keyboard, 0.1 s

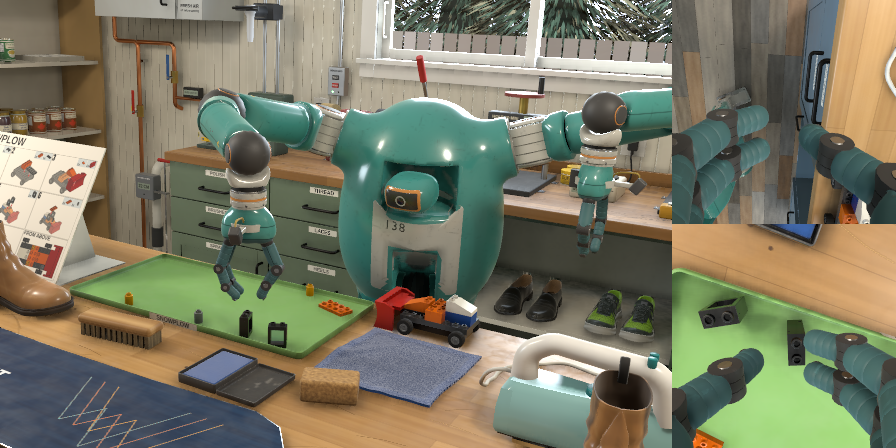R -131 445 1189, 1 100 1, -99 1 13, 25, tips 0 -22 146, 12 20 146, -12 20 147. L 459 369 1268, 0 100 0, -50 0 -87, 18, tips 0 18 146, 12 -18 147, -12 -16 147. Base. Camera 541, 1 26 96, 100 -4 0

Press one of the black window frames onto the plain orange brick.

R> a2
